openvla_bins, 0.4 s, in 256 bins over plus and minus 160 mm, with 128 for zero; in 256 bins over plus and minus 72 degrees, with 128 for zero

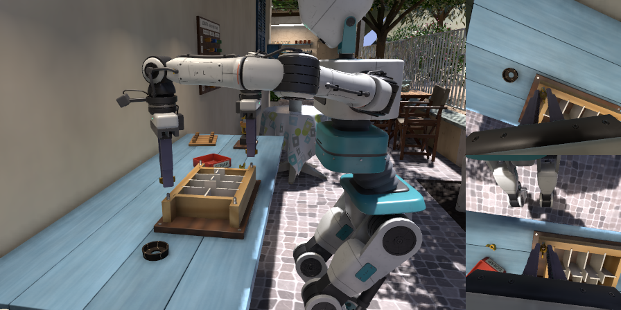R 58 -10 1091, 2 96 26, -19 26 -95, 18. L -158 61 846, 1 96 26, -33 -24 91, 18. Base. Camera 403, -1 -96 -26

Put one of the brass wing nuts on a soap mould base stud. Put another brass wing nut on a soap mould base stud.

128 140 131 128 128 129 1 128 140 132 128 128 128 1 128 128 128
